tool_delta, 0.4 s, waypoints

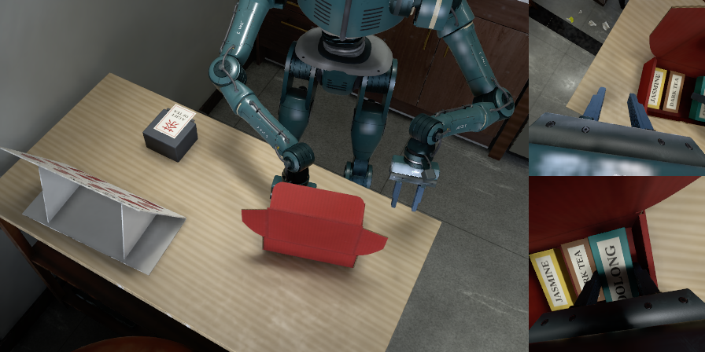R 80 1251 739, -7 97 -23, -97 -1 23, 55. L 365 1154 722, -10 90 -42, -98 -2 21, 40. Base. Camera 1314, 1 82 57, 100 -1 0

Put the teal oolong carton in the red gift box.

R494503536500500500495
